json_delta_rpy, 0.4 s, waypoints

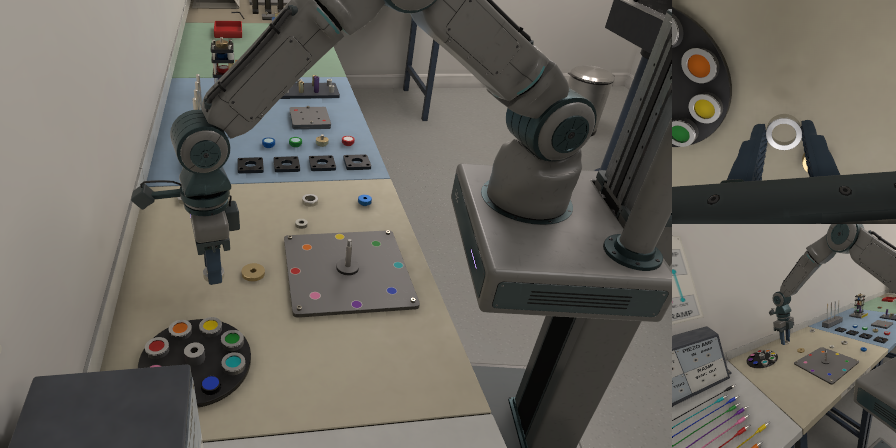R 602 205 909, 0 0 -100, 34 -94 0, 32. Base. Camera 414 880 1490, 0 -81 -58, -100 -3 5

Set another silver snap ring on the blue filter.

{"arm": {"position": {"x": -25.5, "y": 144.2, "z": -0.4}, "rotation": {"roll": 0.2, "pitch": 0.3, "yaw": -6.0}, "grip": 0.20}}
